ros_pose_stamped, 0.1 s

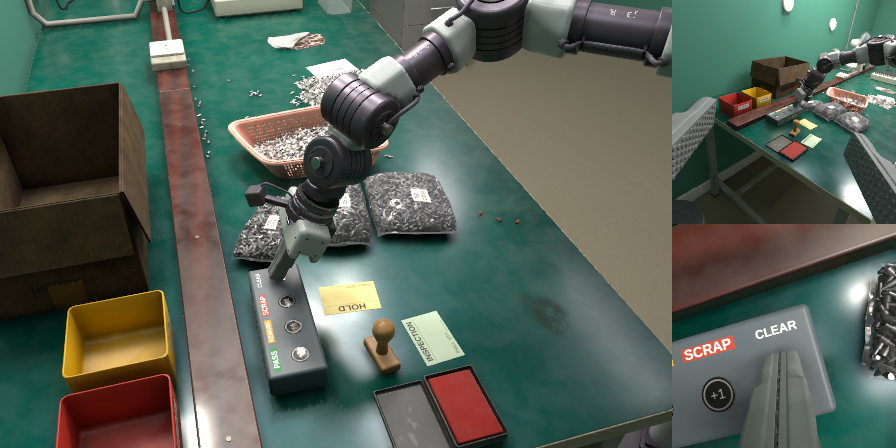R 349 -760 44, 29 -33 -90, -75 -66 0, 0. L 524 53 413, -10 -99 -7, -98 11 -15, 104. Camera 868 -361 692, -67 -37 -64, -49 87 0
right_pose: {position: {x: 0.3490, y: -0.7602, z: 0.0440}, orientation: {x: 0.887, y: -0.402, z: 0.209, w: 0.094}}
right_gripper: {position: 0.0000}
left_pose: {position: {x: 0.5237, y: 0.0530, z: 0.4126}, orientation: {x: 0.446, y: -0.579, z: 0.494, w: 0.471}}
left_gripper: {position: 0.1040}

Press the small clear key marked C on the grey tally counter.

right_pose: {position: {x: 0.3596, y: -0.7523, z: 0.0569}, orientation: {x: 0.895, y: -0.388, z: 0.202, w: 0.088}}
left_pose: {position: {x: 0.5252, y: 0.0476, z: 0.4128}, orientation: {x: 0.447, y: -0.580, z: 0.492, w: 0.470}}
